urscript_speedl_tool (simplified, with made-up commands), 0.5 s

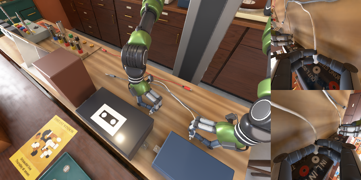R 50 463 247, 50 67 -55, 62 -72 -33, 4, tips 0 -10 126, 12 11 131, -12 11 131. L 177 463 152, -67 67 32, 48 72 -50, 5, tips 0 10 127, 12 -11 131, -12 -11 131. Base. Camera 500, -5 79 61, 100 6 0

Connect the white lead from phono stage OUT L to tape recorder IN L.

right: speedl(in_tool([-0.035, -0.004, 0.006, 0.00, -0.03, -0.01]), a=5)
right: rq_move(254)
right: set_thumb([0.000, 0.000, 0.000])
right: set_index([0.000, 0.000, 0.000])
right: set_middle([0.000, 0.000, 0.000])
left: speedl(in_tool([-0.037, 0.005, 0.005, 0.00, 0.00, 0.05]), a=5)
left: rq_move(255)
left: set_thumb([0.000, 0.000, 0.000])
left: set_index([0.000, 0.000, 0.000])
left: set_middle([0.000, 0.000, 0.000])
set_base([0.000, 0.000, 0.000])
